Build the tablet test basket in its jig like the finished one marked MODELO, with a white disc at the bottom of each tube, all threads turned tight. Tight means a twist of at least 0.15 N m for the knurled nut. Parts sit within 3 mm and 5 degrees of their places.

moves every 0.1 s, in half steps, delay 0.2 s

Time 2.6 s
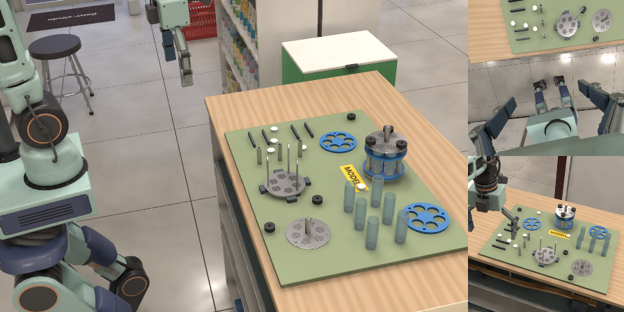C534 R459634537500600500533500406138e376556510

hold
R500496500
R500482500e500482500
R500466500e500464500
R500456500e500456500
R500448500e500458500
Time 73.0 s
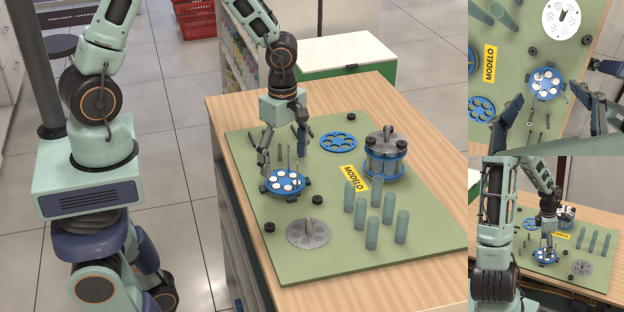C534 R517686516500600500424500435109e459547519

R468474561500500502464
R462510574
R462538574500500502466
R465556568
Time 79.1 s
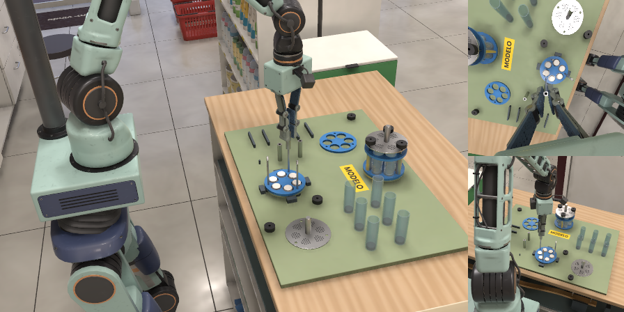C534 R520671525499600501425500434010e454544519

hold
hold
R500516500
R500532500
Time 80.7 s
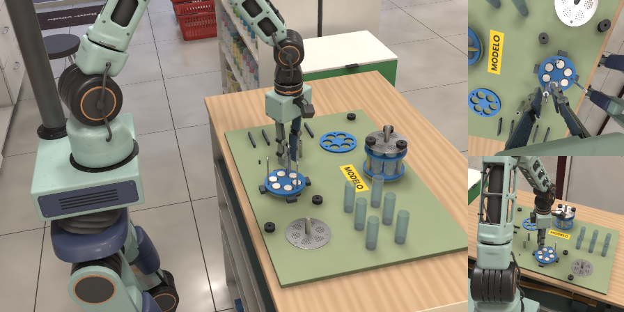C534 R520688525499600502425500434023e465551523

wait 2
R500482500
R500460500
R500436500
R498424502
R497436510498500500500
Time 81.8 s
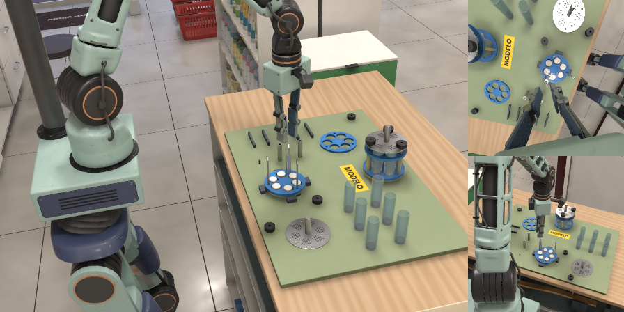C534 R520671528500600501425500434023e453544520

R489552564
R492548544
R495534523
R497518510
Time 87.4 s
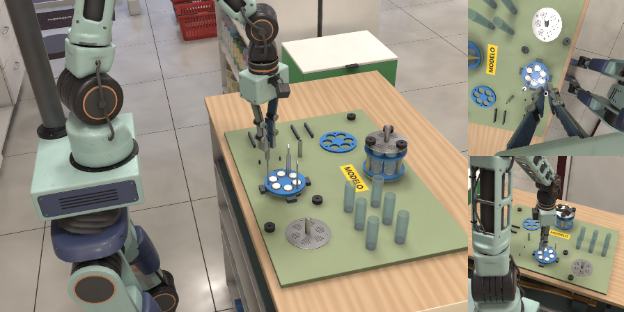C534 R507669514500600501425501434010e443539512

R498508500
hold
R500500500
hold
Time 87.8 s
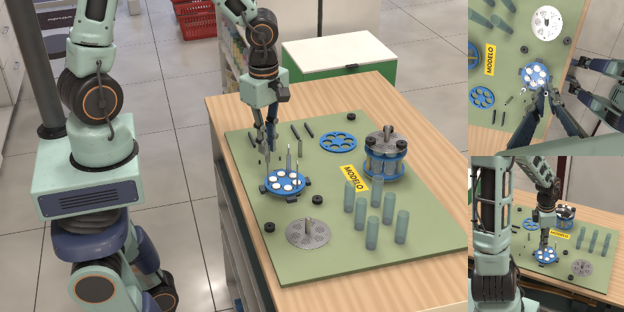C534 R507672514500600501425501434010e445539513

hold
R500516500
R500532500
R500546500
R500552500
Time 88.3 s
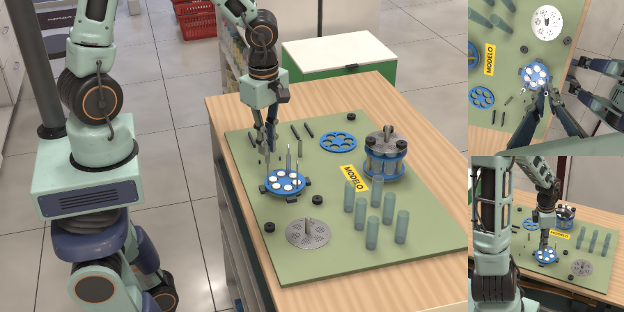C534 R507672514500600501425501434010e446540513

R500550500
R500540500
R498528500
R500518500500500500513
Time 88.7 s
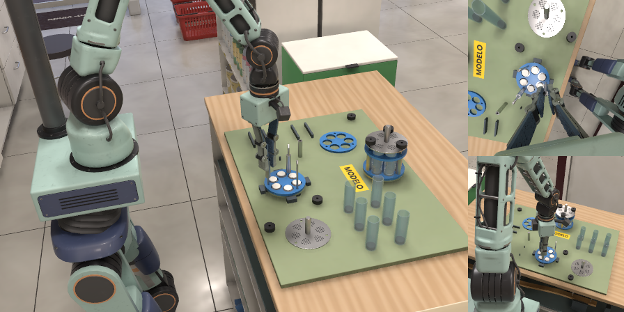C534 R507684514500600501425500434010e454544516

R500508500
R500502500
hold
hold
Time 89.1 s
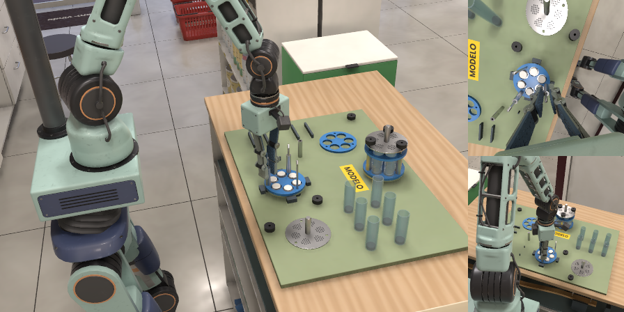C534 R507688514500600501425500434020e458545517

hold
R500482500
R500460500
R500436500
R502420502
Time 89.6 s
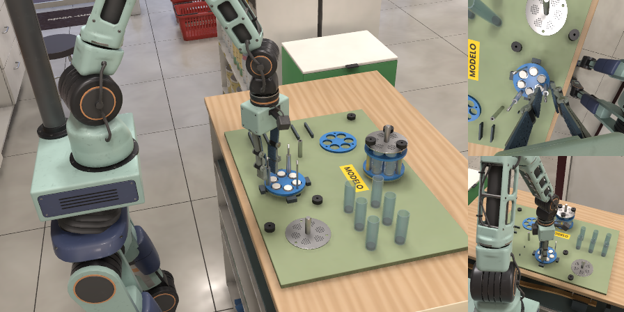C534 R507688514500600501425500434023e457545517

R507422509
R515438520498500500503
R528462540498500500503
R541486561
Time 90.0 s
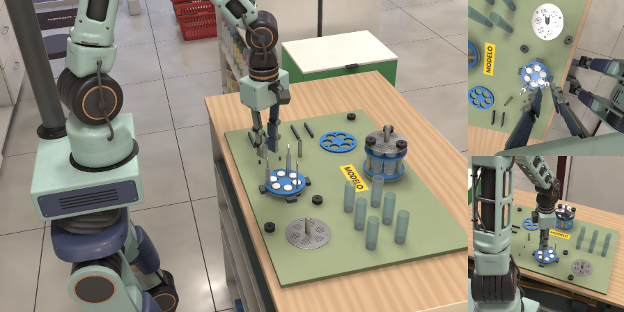C534 R507671515501600501425501434023e445539513

R549512572
R553528575
R551540576
R546546570500500500503
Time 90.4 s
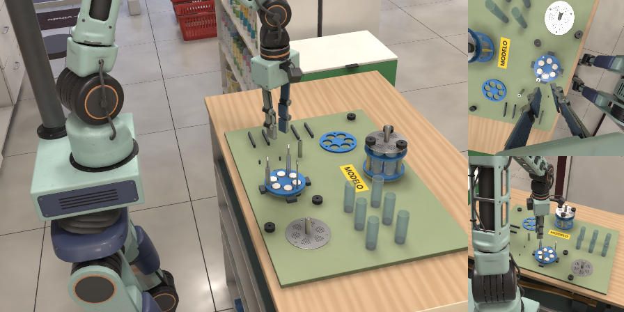C534 R514667524500600500425500434026e448541518

R543550565e548546552
R538548553e541542545
R528538539e530532530
R517528524e521522517
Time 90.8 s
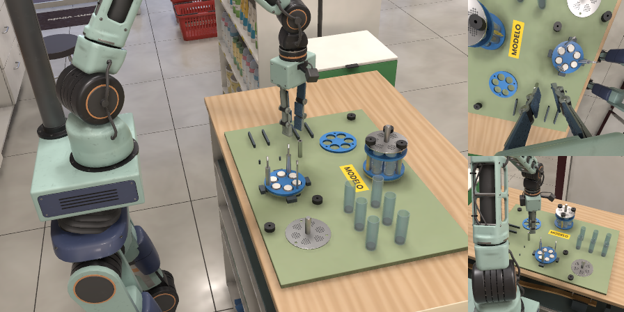C534 R525676540499600499425499434029e460551530

R507516509
hold
R500500500
hold
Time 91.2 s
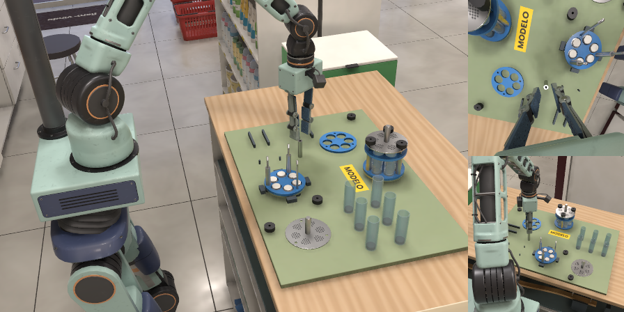C534 R530684547500600499425499434029e465556535

hold
hold
R500512500
R500526500
R500536500
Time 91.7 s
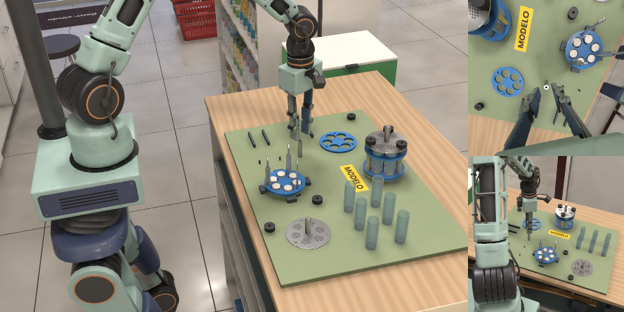C534 R530684548500600500425500434029e465556535

R500536500
R500528500
R498518500
R500510500
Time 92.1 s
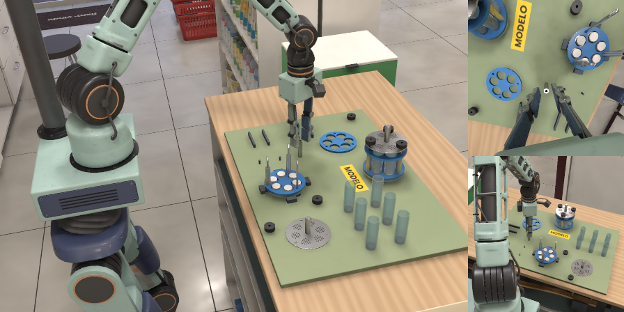C534 R530690547500600500425500434029e468559536

hold
R500500500
R500498500500500500477
hold
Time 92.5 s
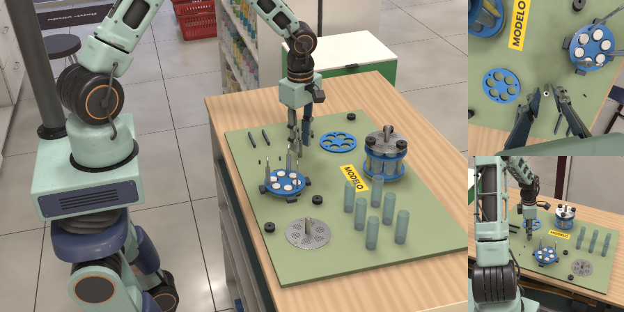C534 R530693548500600500425500434029e469560537

R500500500
hold
hold
hold
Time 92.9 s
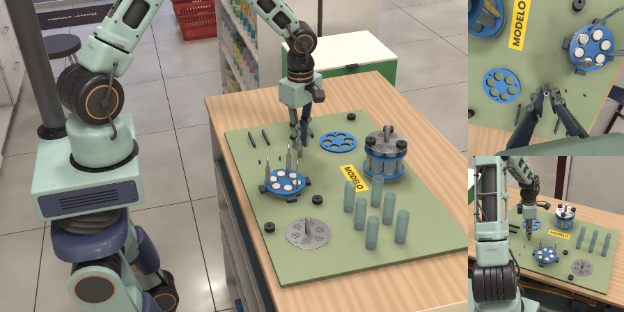C534 R530693548500600500425500434015e469560537

hold
hold
R500480500
R500462498
R498452486
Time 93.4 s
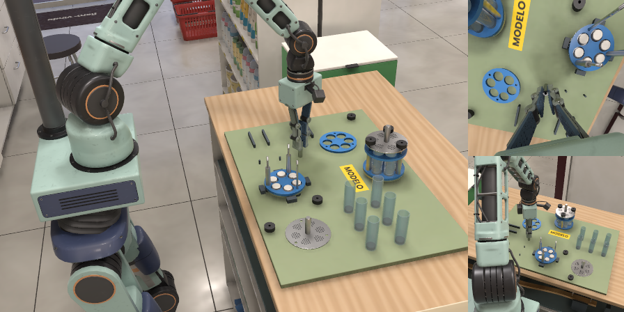C534 R530693548500600500425500434010e469560537

R496454470
R493452449500500502500
R492450430
R491452421
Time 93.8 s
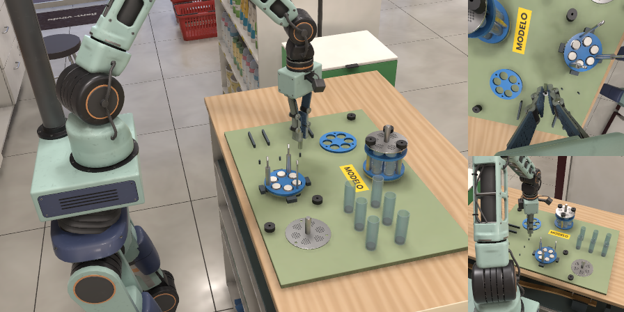C534 R529684545500600500425500434010e465555533

R489456419
R488460417
R489464419
R491468421
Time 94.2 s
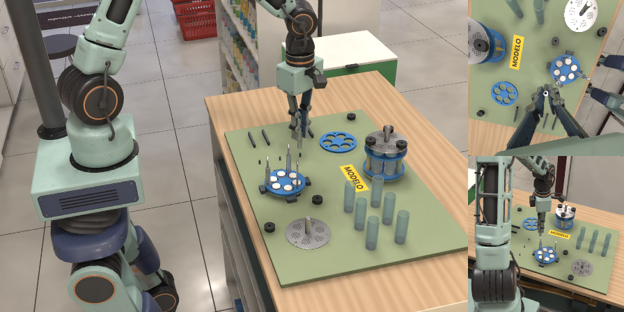C534 R528674530500600500425500434010e459548523

R492474428
R492486447
R495496464
R497502482
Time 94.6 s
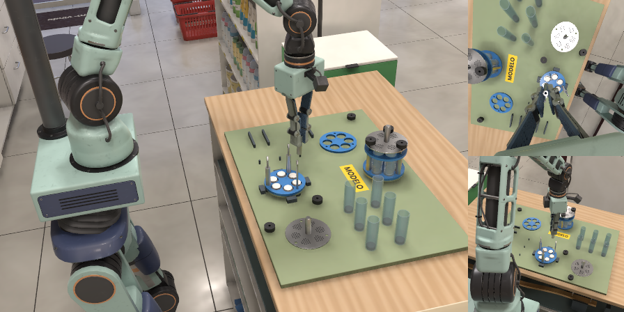C534 R525666511500600501425500434010e455544515

hold
hold
hold
hold
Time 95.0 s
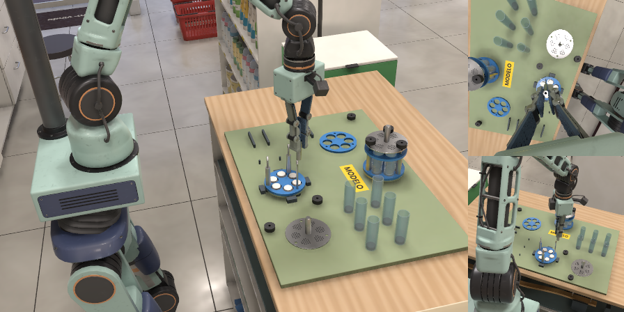C534 R525666506499600500425500434010e455543513

hold
R499502504500500498500
R497504507
R495506509499500496500
R497506507
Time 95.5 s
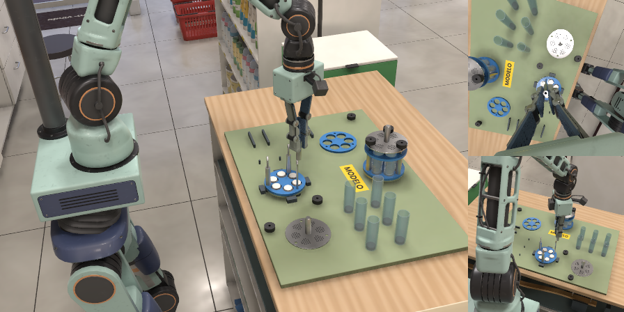C534 R524666507500600500425500434010e454543514

R497508505
R498510502
R500512500
R500512500
